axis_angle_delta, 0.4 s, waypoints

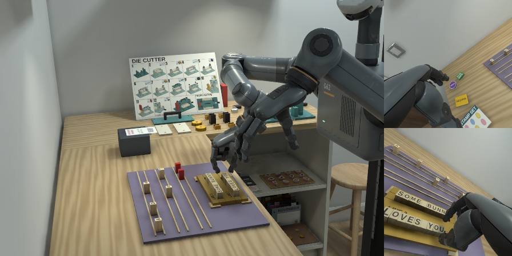R 449 -106 882, 5 -1 -100, 95 -32 5, 12, tips 16 26 124, 25 66 125, 6 44 74, -13 40 66. L 504 337 1110, 0 0 -100, -100 0 0, 96, tips 17 13 122, 29 -106 123, 6 -107 125, -18 -107 121. Camera 875 1169 1449, -24 -92 -31, -96 26 -4

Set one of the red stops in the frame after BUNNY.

right position: 9.6 -11.3 0.7; rotation: 0.07 0.94 -0.34 2.3; gripper: 1.3; thumb: 0.1 0.0 0.0; index: 0.0 0.1 0.0; middle: 0.0 0.0 0.0; ring: 0.0 0.0 0.1
left position: -0.1 0.0 0.1
